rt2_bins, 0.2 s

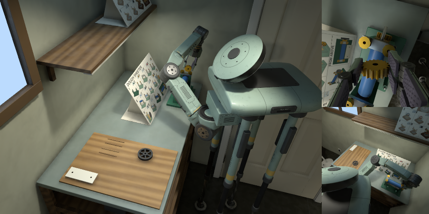R 227 -512 217, 20 -12 -97, -97 14 -21, 42. Base. Camera 653 1026 1082, -13 -78 -61, -99 14 3

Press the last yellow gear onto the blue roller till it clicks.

0 103 110 113 126 122 106 186 128 128 128
